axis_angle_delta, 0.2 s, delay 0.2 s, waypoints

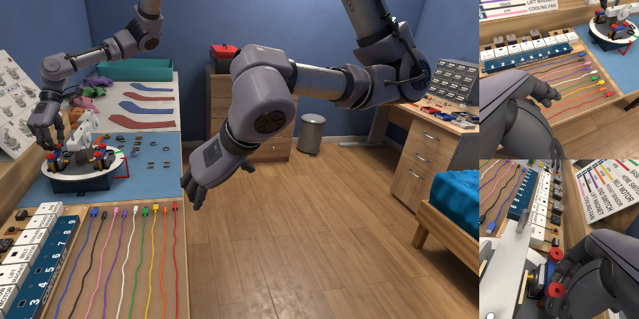R 350 -422 141, -8 8 -99, 76 65 -1, 16, tips 15 31 124, 22 62 125, 5 62 125, -11 41 60, -27 37 55. L 180 211 269, -53 -26 -81, -77 55 32, 96, tips 15 12 123, 26 -105 124, 5 -106 125, -16 -106 122, -40 -102 103. Base. Camera 493 598 568, -60 -65 -46, -75 66 5

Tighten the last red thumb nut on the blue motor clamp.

right position: 0.1 0.1 0.0; rotation: -0.10 0.04 -0.99 45.0; gripper: 0.2; thumb: 0.3 1.5 -0.4; index: -0.1 -0.7 -0.2; middle: 0.0 -0.7 -0.2; ring: 0.0 0.1 -0.4; little: 0.0 0.1 -0.3
left position: 0.1 0.0 0.0; rotation: 0.38 -0.01 0.93 0.3
base: 0.0 0.0 0.0
